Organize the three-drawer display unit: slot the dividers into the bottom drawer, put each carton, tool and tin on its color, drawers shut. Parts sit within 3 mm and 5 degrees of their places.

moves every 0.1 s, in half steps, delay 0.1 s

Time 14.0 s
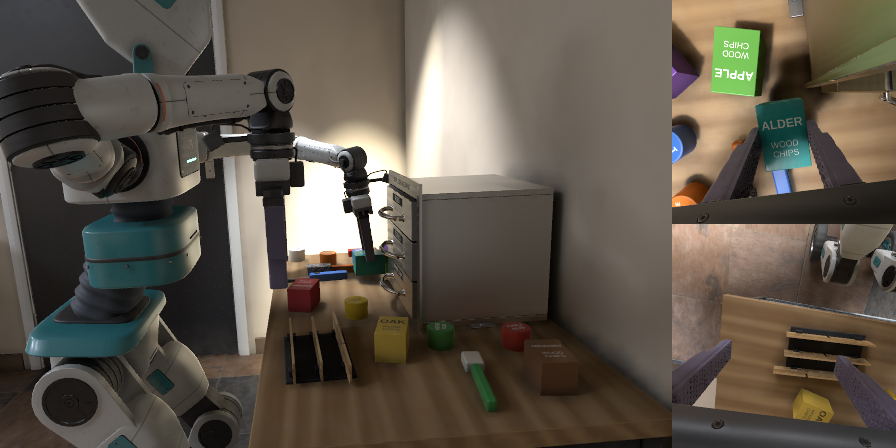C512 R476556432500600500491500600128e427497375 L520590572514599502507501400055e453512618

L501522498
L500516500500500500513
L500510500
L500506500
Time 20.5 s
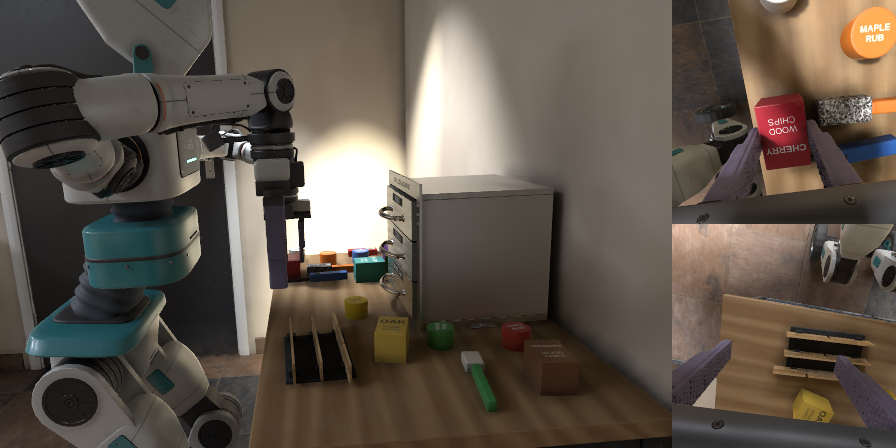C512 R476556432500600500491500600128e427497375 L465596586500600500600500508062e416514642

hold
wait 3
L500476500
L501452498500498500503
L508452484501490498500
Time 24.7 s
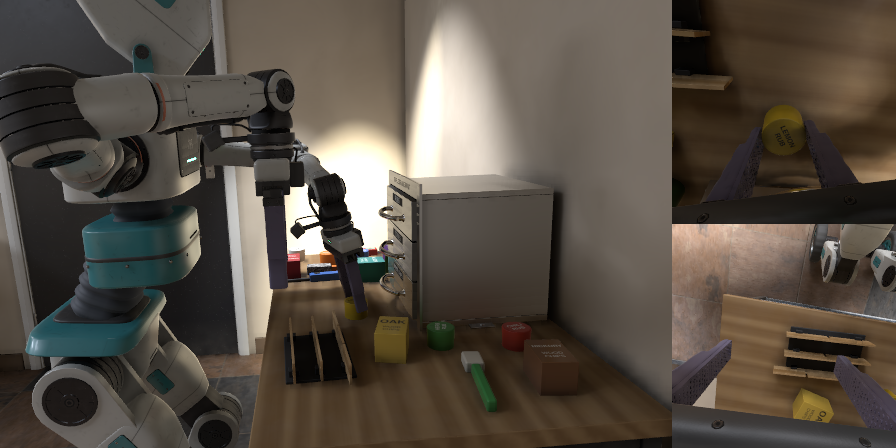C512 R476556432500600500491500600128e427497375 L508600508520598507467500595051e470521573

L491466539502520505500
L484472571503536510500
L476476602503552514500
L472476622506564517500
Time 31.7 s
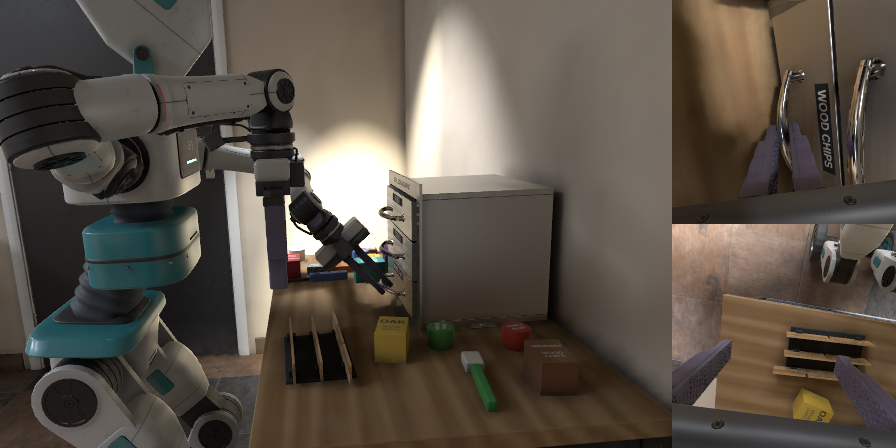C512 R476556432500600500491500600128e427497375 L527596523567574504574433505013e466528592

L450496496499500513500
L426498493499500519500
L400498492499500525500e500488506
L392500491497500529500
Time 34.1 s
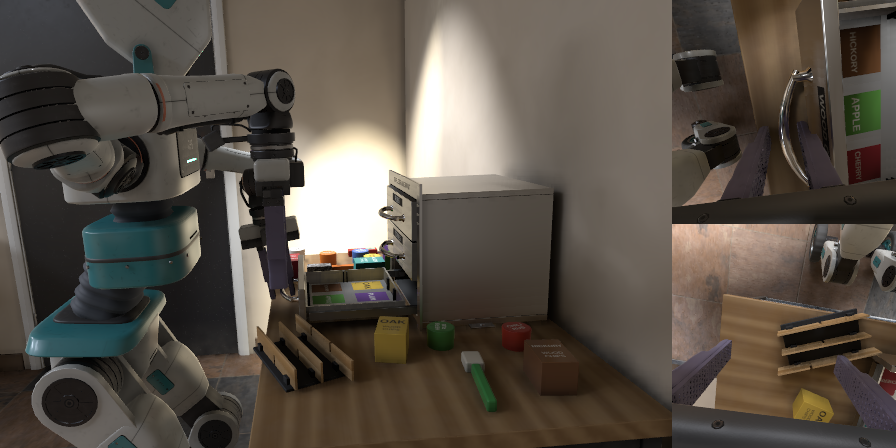C512 R476556432500600500491500600128e427497375 L466597519514599500599486507034e464531593

hold
R507514509505514504460 L498476499
R516532519512532509460 L493452502
R526550532518550513460e527512508 L491444507
R533564543523566519460e531518508 L490448520501500503500
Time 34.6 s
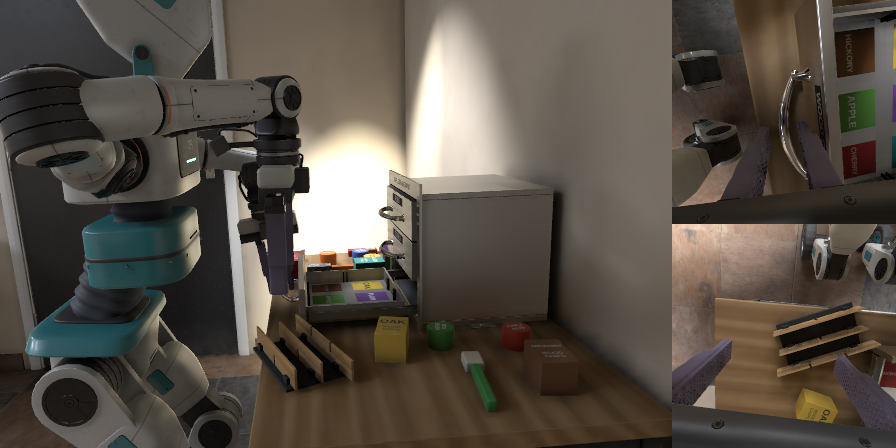C512 R478560434497600504502496600118e429497376 L466592519514599500599486507034e465528593

R536572546522574526460 L487454551500500506500
R540572547521574529460 L486462582501500509500
R537570548520570531460 L489470607500500511500
R535566543518566532460e547526522 L494474617500500511500
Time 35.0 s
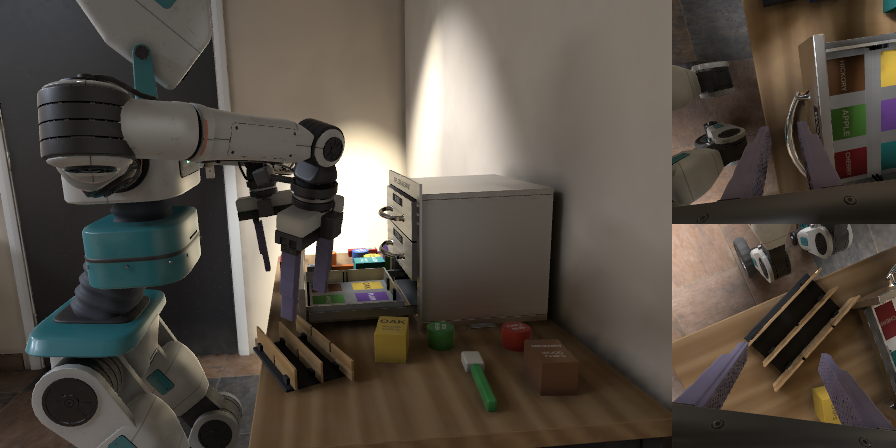C512 R485574443486596524554487583088e438499379 L463581530511599500599489507034e461523604

R531554536512556530460 L496476623500500511500
R525542529510544525474 L497476625501500509500
R517530522506530517500 L498476628502500507500
R510520512505518510500 L497478625502500507500
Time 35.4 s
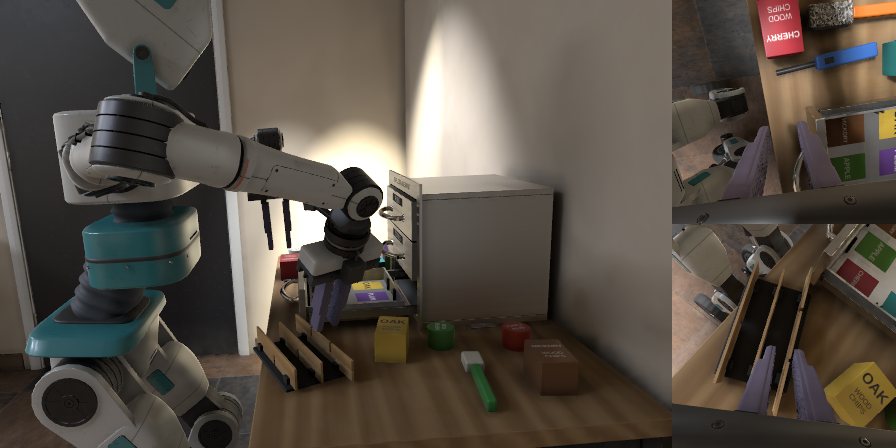C512 R492587451478588541585496553022e447504383 L462576556504600499600496507034e441519628

R506508507502508505500 L497480621e386478557
L497480614501500503500e394474543
L496484599
L497488580
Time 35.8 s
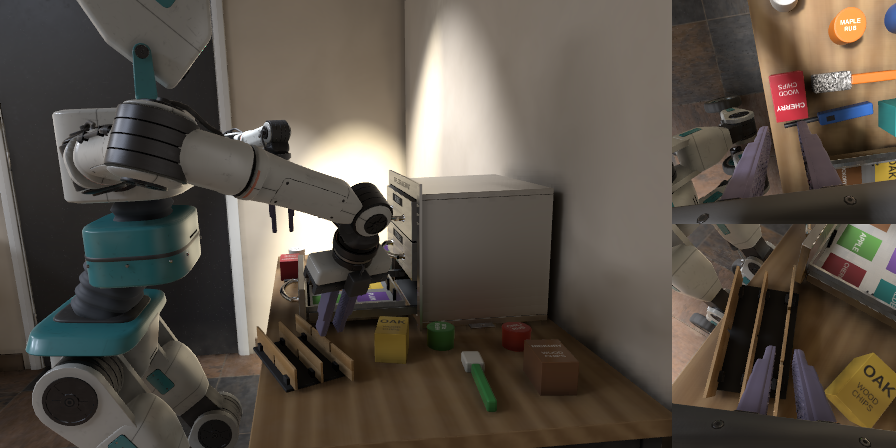C512 R494589453477586545589500545022e450505385 L462571582501600499600499507034e416514642

L498490555
L500494534
L500498517
hold
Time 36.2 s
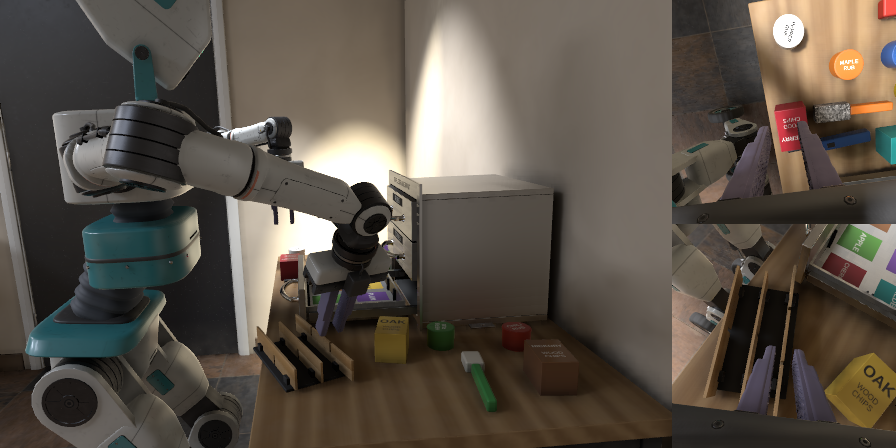C512 R494589453477586545589500545022e450505385 L461569595500600499600500506034e405513645

L500500500
hold
R500504500
R501518498
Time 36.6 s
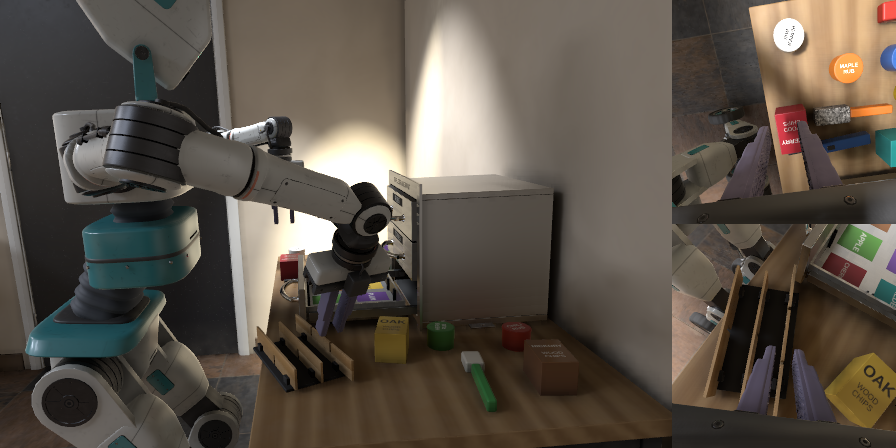C512 R494589453477586545589500545022e450505385 L461569596500600500600500506034e405513645

R501534498
R501538498
R500532500500500500478
R500520500
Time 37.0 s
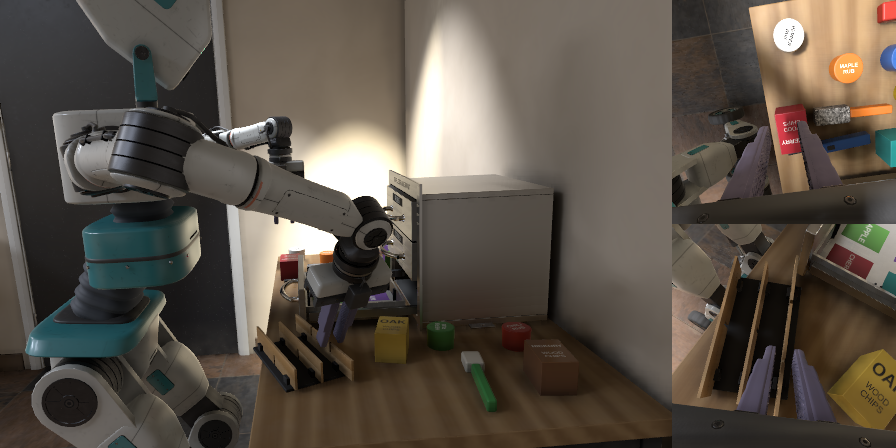C512 R494595453477586545589500545022e451507385 L461569596500600500600500506034e405513645

R500508500
R500502500
hold
hold
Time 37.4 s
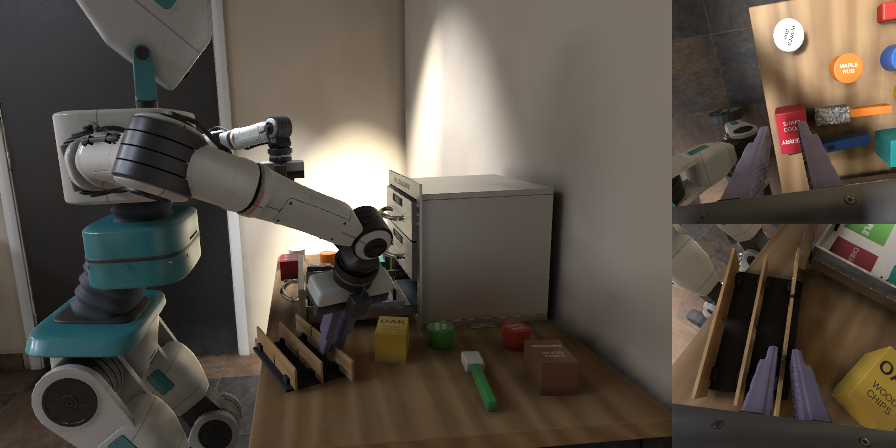C512 R494598453477586545589500545006e451508386 L461569596500600500600500506034e405513645

hold
hold
R500486500
R500472500
R497464501
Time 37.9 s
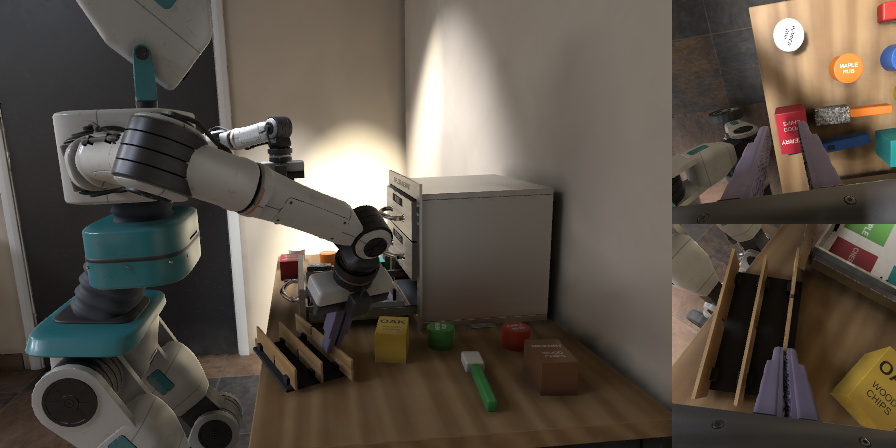C512 R494597453477586545589500545003e451508386 L461569596500600500600500506034e405513645

R492460505502500501500
R482450513507496503500e483484489
R472440523511494504500e483486489
R466430543512496507500e488486493
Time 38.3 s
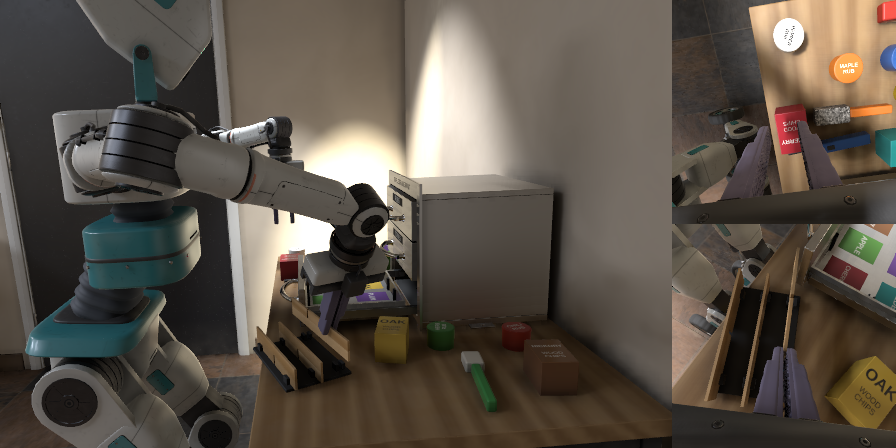C512 R492588454476585547589499546003e448505384 L461569596500600500600500506034e405513645

R471426559514500508500e494486498
R487434579512508507500e513482511
R507450593507514505500
R528470607499522504500
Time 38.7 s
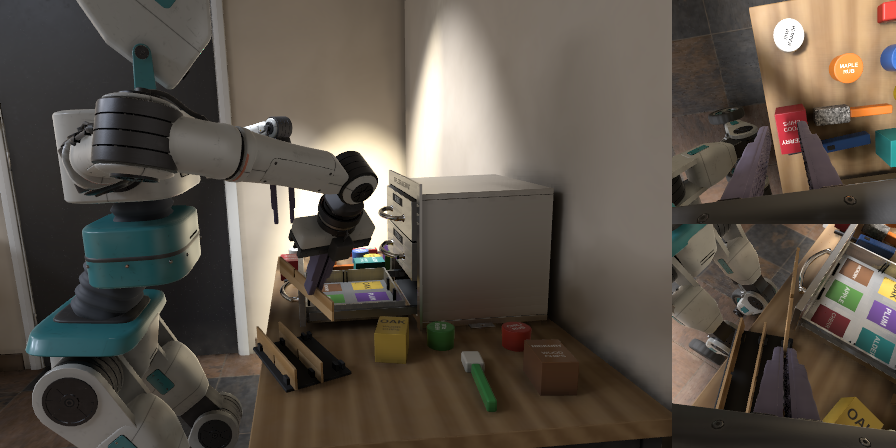C512 R486573466473580554589499545003e448502384 L461569596500600500600500506034e405512645

R543486617493528502500
R550502620490530498500e570464580
R556514618489532496500e564460589
R554524604490530494500
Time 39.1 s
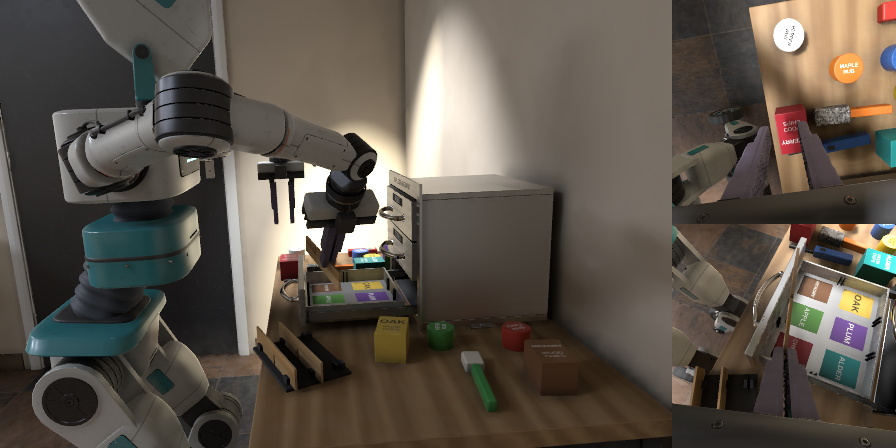C512 R494569491482582554596503528003e461496397 L461569596500600500600500506034e405512645

R547530589491526495500
R536538563493520495500
R524546537496514494500
R513544516
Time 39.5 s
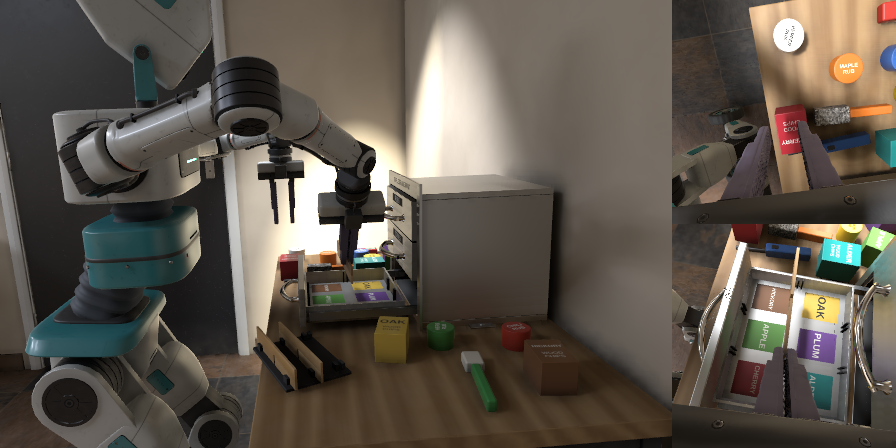C512 R504575510494586550599501510003e472491416 L461569596500600500600500506034e405513645

R505534504
R503518499
hold
hold
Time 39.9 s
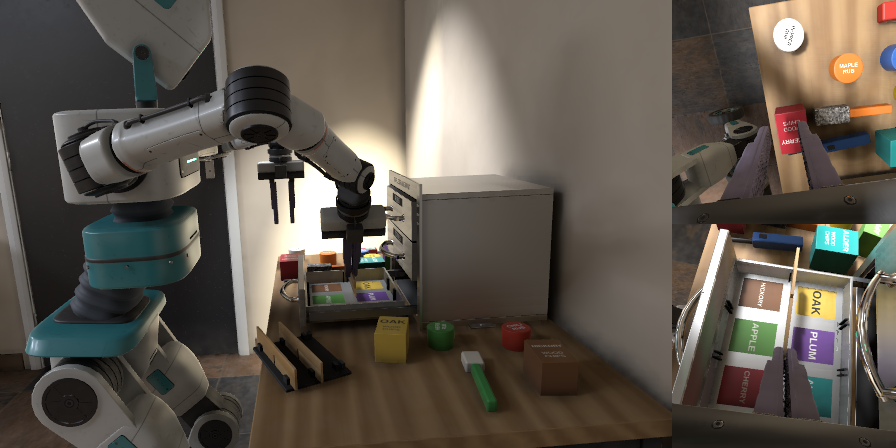C512 R506582513497586550600500507003e474494419 L461569596500600500600500506034e405513645

hold
R500504500
R500510500
R501512498
R503510499
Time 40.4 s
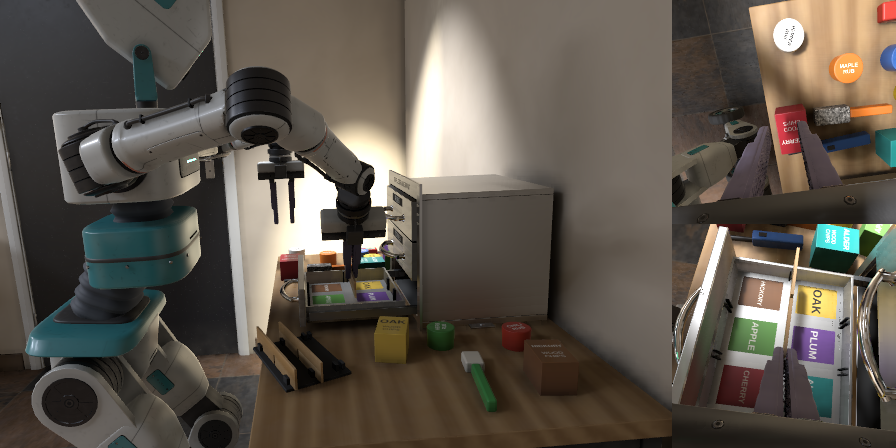C512 R506583512497586550600500507003e474494419 L461569596500600500600500506034e405513645

R503510499501500503500
R500512500
R498510499500500500500
R497506501
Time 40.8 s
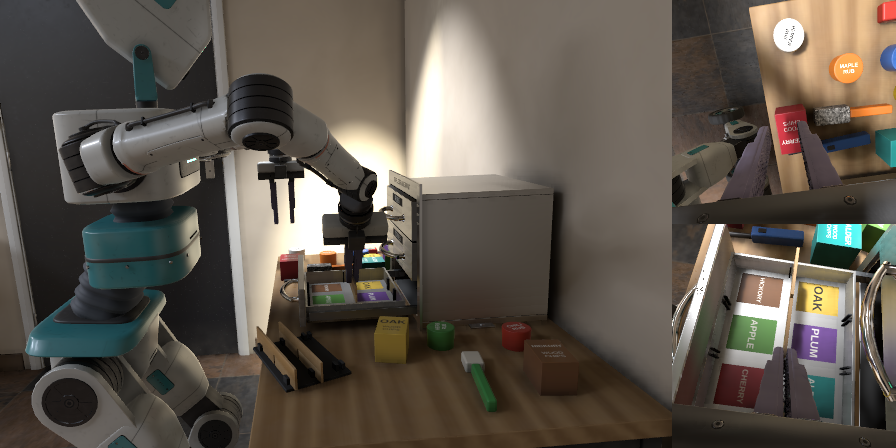C512 R506586512496586551600501507003e475496419 L461569596500600500600500506034e405513645

R496504500
hold
R494504500
hold
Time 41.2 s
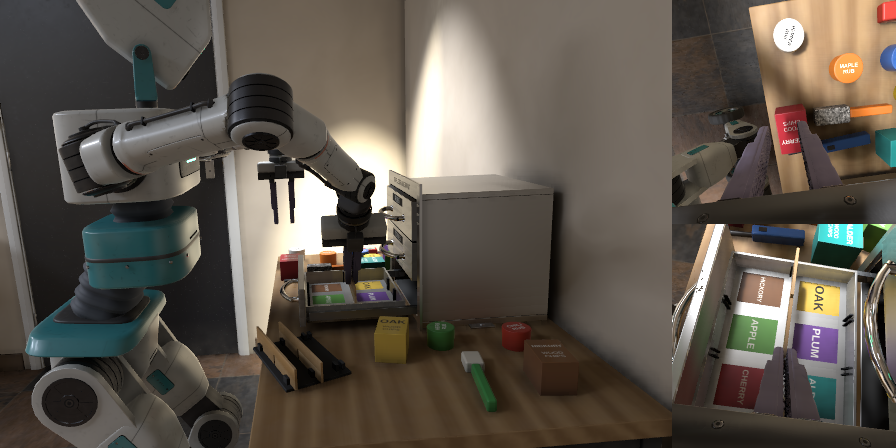C512 R505587512496586550600500507003e475496419 L461569596500600500600500506034e405513645

R496502499
R498506499
R498510499
R500512500
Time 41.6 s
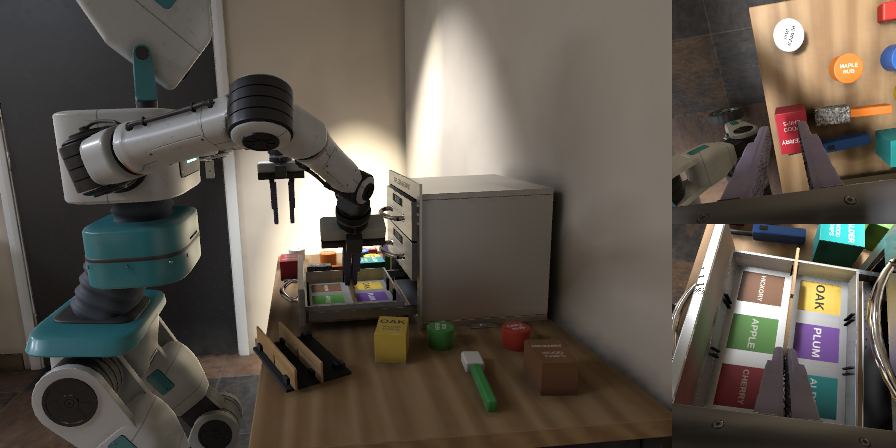C512 R505587512497586550600500507003e475496419 L461569596500600500600500506034e405513645

R500512500
R499512502
R500510500e502500505
R500510500
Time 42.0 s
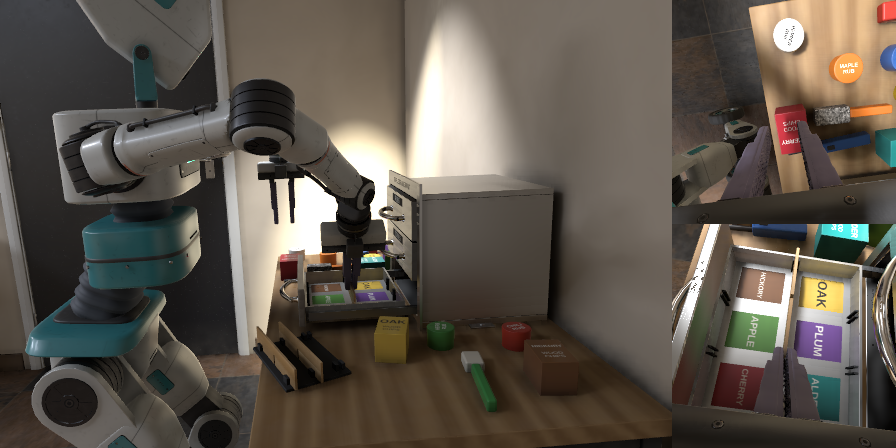C512 R505590512496586550600500507003e475498419 L461569596500600500600500506034e405513645

R500510500
R500512500
R500512500
R501510498
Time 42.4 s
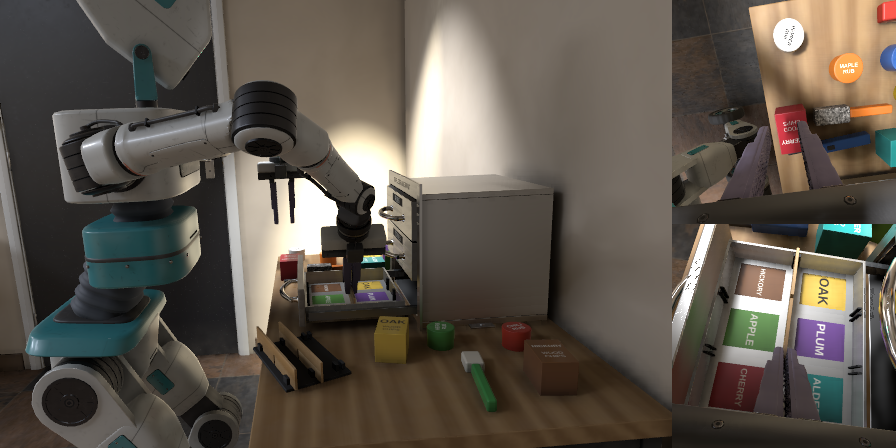C512 R505592512496586550600500507003e476499420 L461569596500600500600500506034e405513645

R500506496500500500513
hold
hold
hold
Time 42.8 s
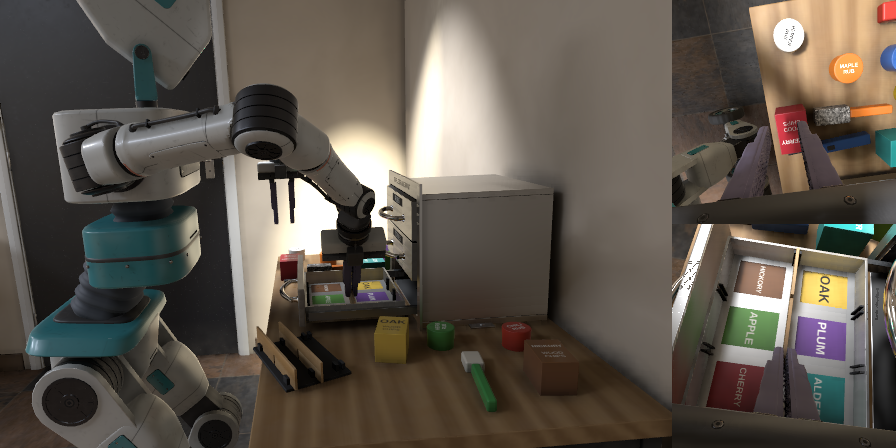C512 R505594512496586551600500507003e476499420 L461569596500600500600500506034e405513645

hold
R500500500
hold
hold
R500478500
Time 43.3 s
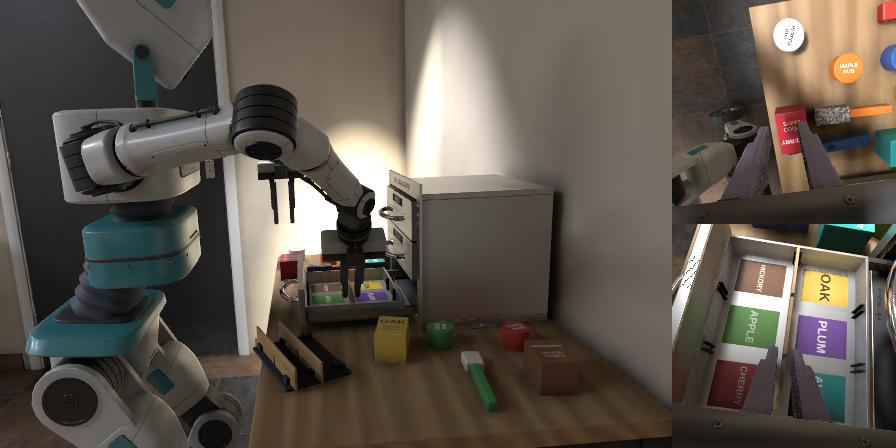C512 R505594512496586550600500507016e476500420 L461569596500600500600500506034e405513645

R499456497500500500506
R494452487496498499500
R488466470491494496500
R474484439481488493500
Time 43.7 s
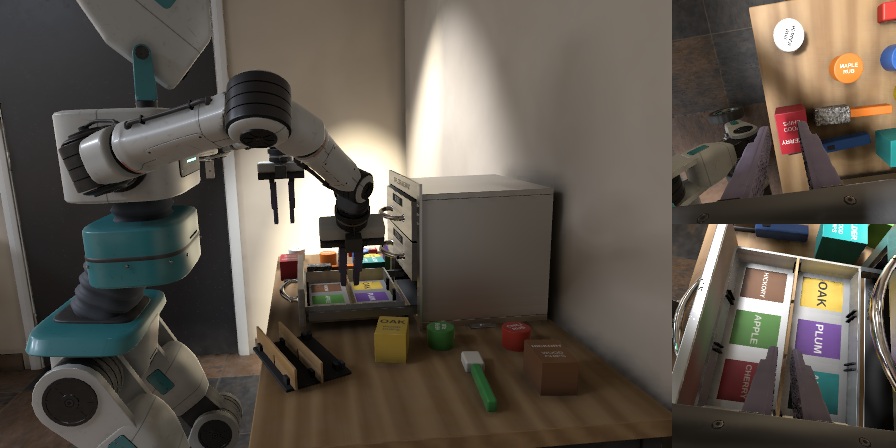C512 R504586510497587549600499508019e474495418 L461569596500600500600500506034e405513645

R459500407474482490500e470470456
R447508387468478488500e463488439
R440516378466476489500e463506434
R436518381465476491500e463518439
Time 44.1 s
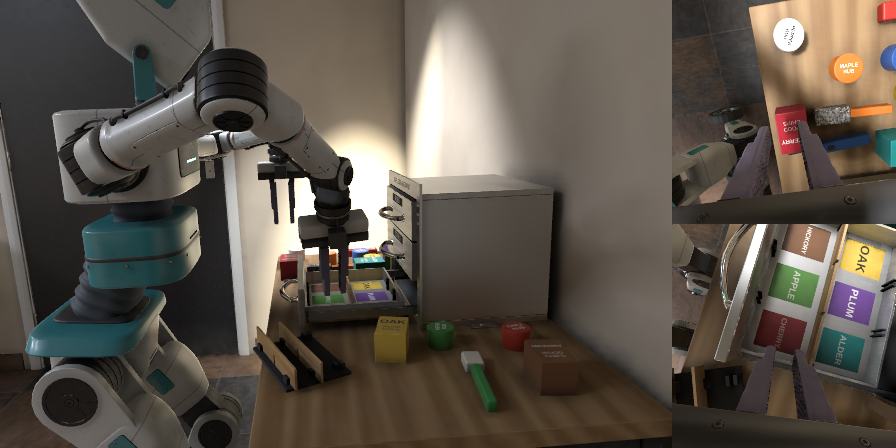C512 R495586489499595530597494522022e468490409 L461569596500600500600500506034e405513645

R433520389466476493500e466518448
R439518408469478497500e475520460
R449514427475482499500e481516471
R464512448483488500500e486510482
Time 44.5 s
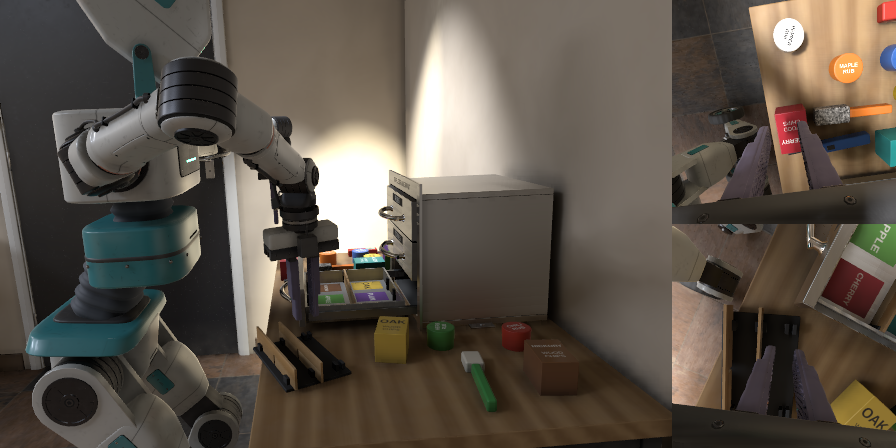C512 R481589467500600508592497539022e460493397 L461569596500600500600500506034e405512645

R478508468489492500500e492510488
R489502485493496502500e500512496
Re502504501
hold
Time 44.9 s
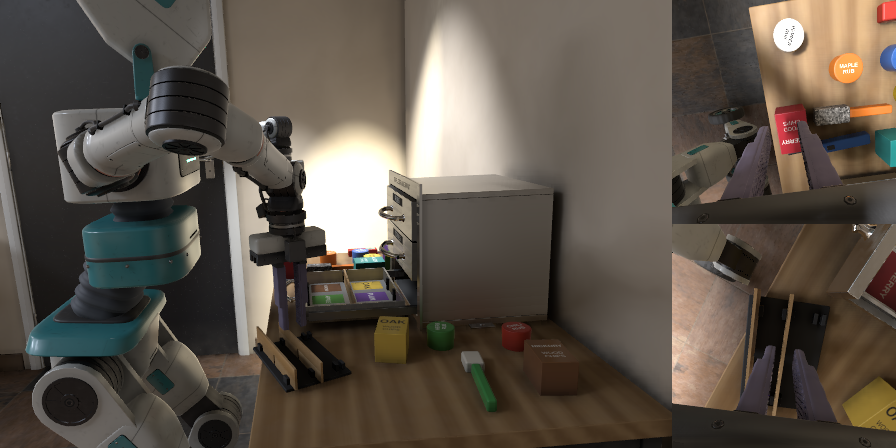C512 R477591461500600501590500544022e458496394 L461569596500600500600500506034e405512645

hold
R500520500
R499536502
R499540502
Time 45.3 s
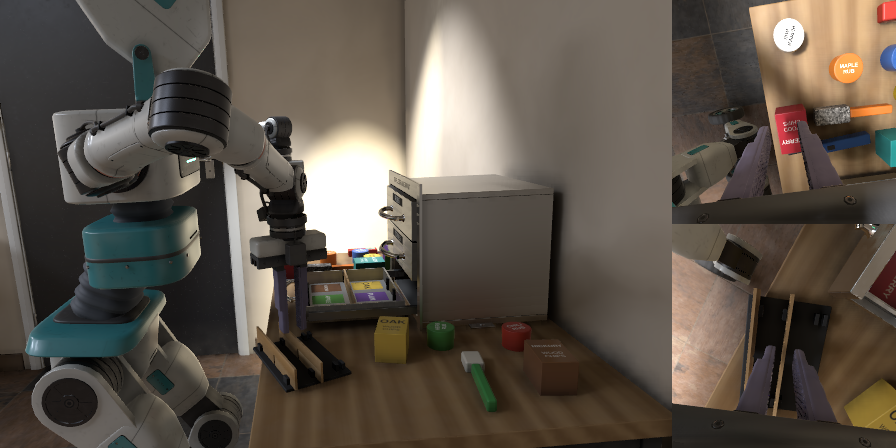C512 R477594461499600500590501544022e458496394 L461569596500600500600500506034e405513645

R502532501501500498478
R500520500e504518501
R500508500
hold
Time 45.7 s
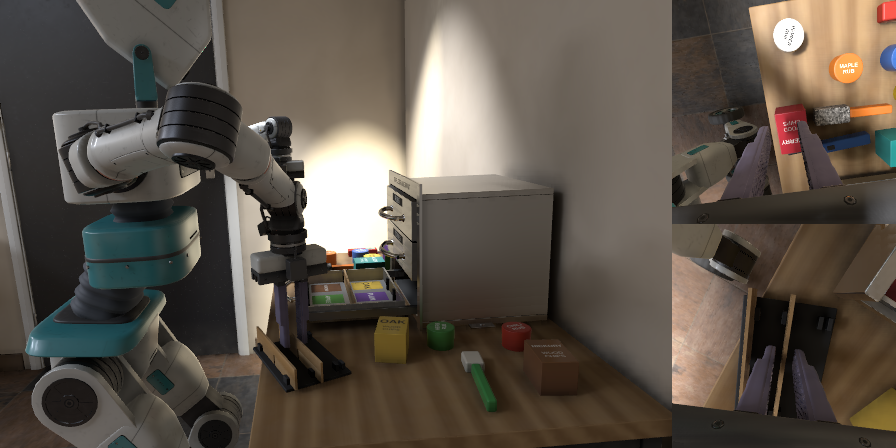C512 R477599462500600500590500544015e460500395 L461569596500600500600500506034e405513645

hold
hold
hold
R500486500
R502472501500498500500
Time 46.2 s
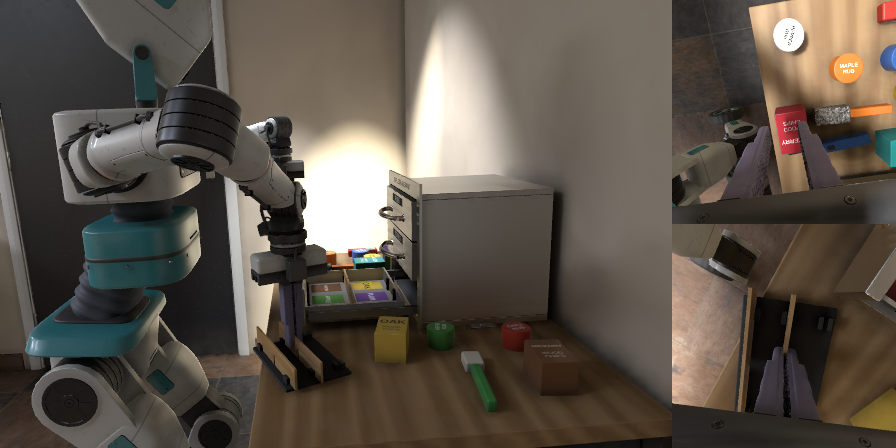C512 R477599461500600500590500544003e460501395 L461569596500600500600500506034e405513645

R510462502498494499500
R524458505498488499500
R556456515496472499500
R585456528493456495500
